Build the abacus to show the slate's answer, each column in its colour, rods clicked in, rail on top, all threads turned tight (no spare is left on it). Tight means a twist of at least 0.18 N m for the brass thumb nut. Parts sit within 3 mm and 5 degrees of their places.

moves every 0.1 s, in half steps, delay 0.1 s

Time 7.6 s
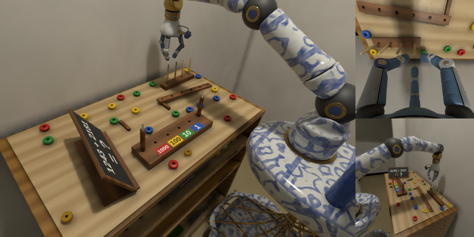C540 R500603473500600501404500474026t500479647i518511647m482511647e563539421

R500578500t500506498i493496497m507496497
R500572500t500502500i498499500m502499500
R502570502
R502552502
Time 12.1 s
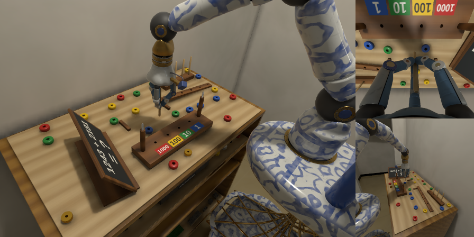C540 R496611397500600501403500474002t500492646i508504646m492504646e567514386

R495510397
R497508427
R497504456
R498502480
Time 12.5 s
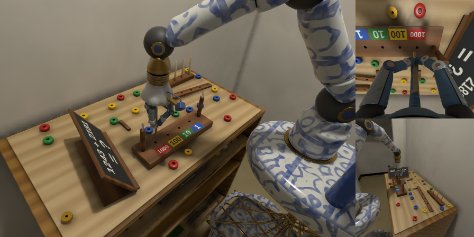C540 R494613377500600501404500474002t500492646i508504646m492504646e566513377

Ri473487480m527487480
hold
hold
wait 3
R504514499501500504500
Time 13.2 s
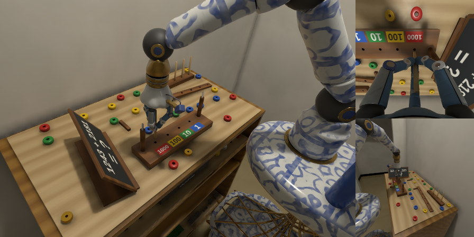C540 R494613375500600500404500474002t500492646i508504646m492505646e566514377

R506528499500500508500
R504526499
R502520502500500502500
R500520502
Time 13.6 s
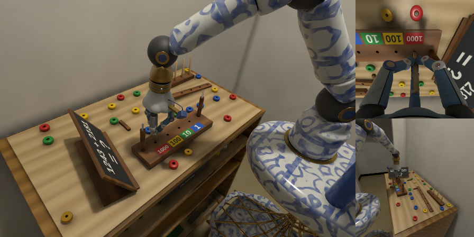C540 R495617375496600500404496474002t500492646i508504646m492505646e566513377

R500522500
R500522500
R502520500
R502516500
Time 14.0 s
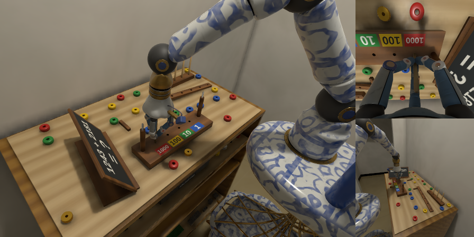C540 R495622375496600500404496474002t500492646i508504646m492505646e564515377

R502520500
R500520500t500517489m527487480
Rt500517489i474485480m526485480
hold
